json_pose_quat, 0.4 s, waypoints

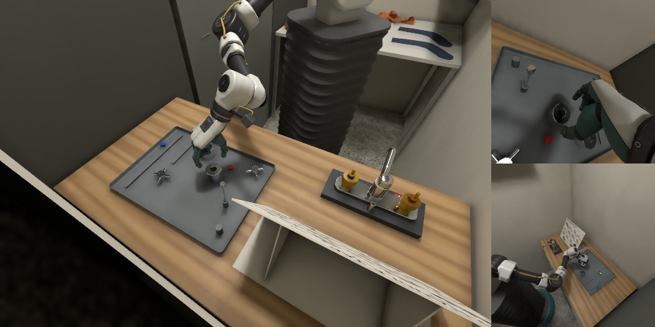R 347 -661 91, 0 0 -100, 14 -99 0, 42, tips 15 8 124, 15 85 125, 6 44 74, -10 40 67, -21 39 60. Base. Camera 804 -705 589, -61 20 -76, 36 93 -4
{"arm": {"position": [0.347, -0.661, 0.091], "rotation": [0.000, -0.998, -0.069, 0.002], "gripper": 0.042, "thumb": [0.015, 0.008, 0.124], "index": [0.015, 0.085, 0.125], "middle": [0.006, 0.044, 0.074], "ring": [-0.010, 0.040, 0.067], "little": [-0.021, 0.039, 0.060]}, "base": [0.000, 0.000, 0.000]}

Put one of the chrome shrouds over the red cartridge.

{"arm": {"position": [0.349, -0.663, 0.049], "rotation": [0.002, -0.998, -0.069, 0.000], "thumb": [0.015, 0.007, 0.124], "middle": [0.006, 0.043, 0.075], "ring": [-0.010, 0.040, 0.066], "little": [-0.021, 0.038, 0.059]}}
